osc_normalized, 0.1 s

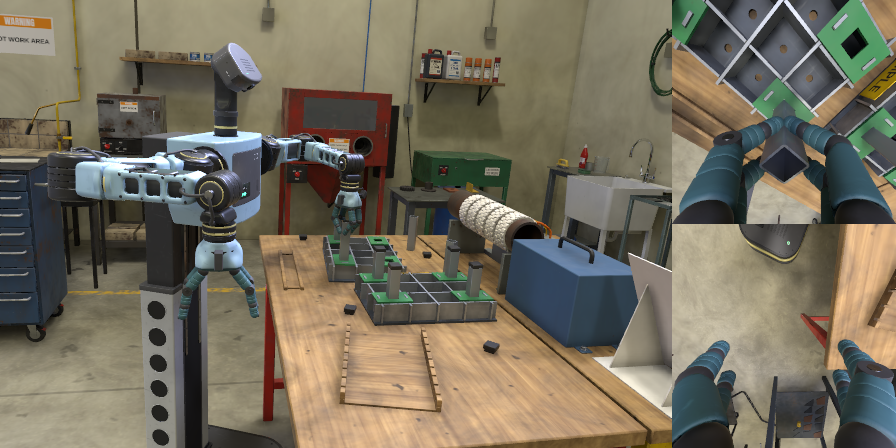R 274 -508 213, 0 0 -100, 91 41 0, 112, tips 19 -64 131, 19 64 131, -19 64 131, -19 -64 131. L 341 307 163, -1 -1 -100, 89 -46 -1, 0, tips 19 7 130, 19 -8 130, -19 -10 130, -19 11 130. Base. Camera 669 -1337 619, -21 94 -25, 97 23 6

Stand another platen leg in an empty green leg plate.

[0.000, 0.000, 0.000, 0.000, 0.000, 0.000, -1.00, 0.000, 0.000, 0.000, 0.000, 0.000, 0.000, 0.000, 0.000, 0.000, 0.000, 0.000, 0.000, 0.001, -0.001, -0.052, 0.000, 0.000, 0.000, 1.00, 0.000, 0.000, 0.000, 0.000, 0.000, 0.000, 0.000, 0.000, 0.000, 0.000, 0.000, 0.006, 0.000, 0.000, 0.000]
